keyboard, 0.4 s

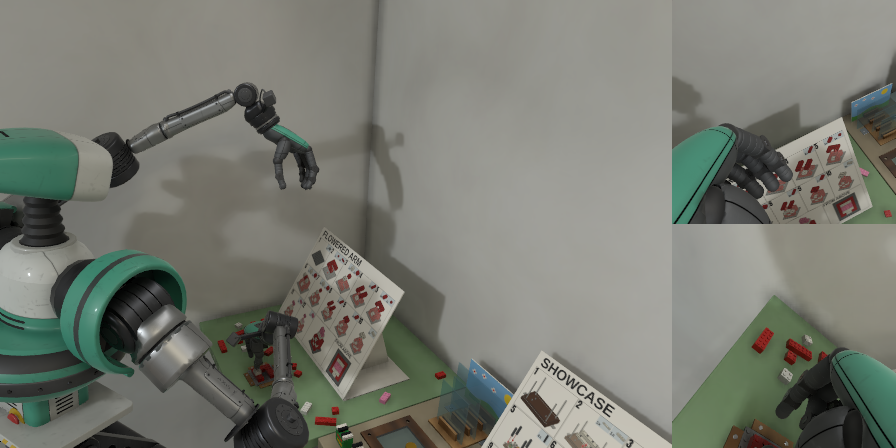R -179 833 1113, -8 99 14, -47 -17 87, 14, tips 15 26 125, 15 67 126, 6 43 74, -10 41 66, -22 39 60. L -79 379 1148, 5 94 -35, -91 -11 -40, 45, tips 15 -17 124, 21 -77 125, 4 -77 125, -13 -77 122, -28 -80 109. Base. Camera 878, 1 38 92, 100 -3 0

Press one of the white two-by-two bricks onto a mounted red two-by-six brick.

R> a1 f15 w1 x1 thumb 0 0 -1 B 0 0 -0.1
